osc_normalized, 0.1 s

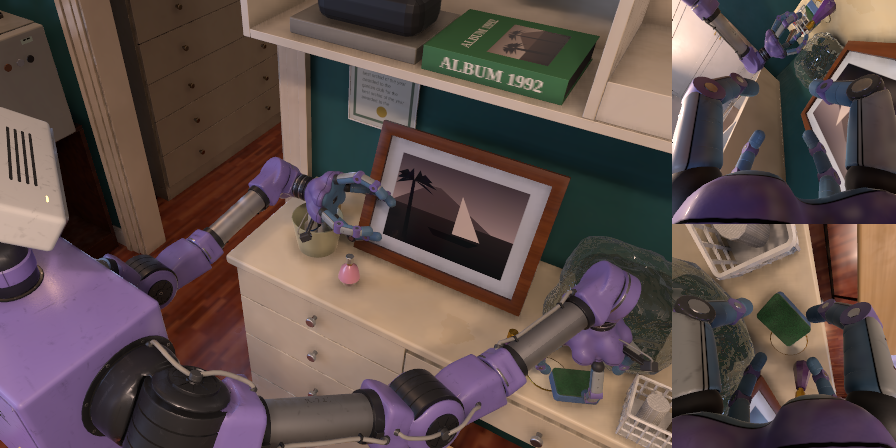R 734 -617 955, 18 -6 -98, -50 86 -14, 120, tips 0 -70 179, 55 0 179, 0 70 179, -54 0 179. L 727 -106 1116, 12 -99 -3, -2 3 -100, 100, tips 0 60 179, 59 0 179, 0 -60 179, -60 0 179. Camera -156 -621 1937, 63 45 -64, 59 -81 1

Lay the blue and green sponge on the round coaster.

[0.011, -0.007, -0.037, 0.000, 0.000, 0.000, -0.22, 0.000, 0.000, 0.000, 0.000, 0.000, 0.000, 0.000, 0.000, 0.000, 0.000, 0.000, 0.000, 0.000, 0.000, 0.000, 0.000, 0.000, 0.000, -0.02, 0.000, 0.000, 0.000, 0.000, 0.000, 0.000, 0.000, 0.000, 0.000, 0.000, 0.000, 0.000]
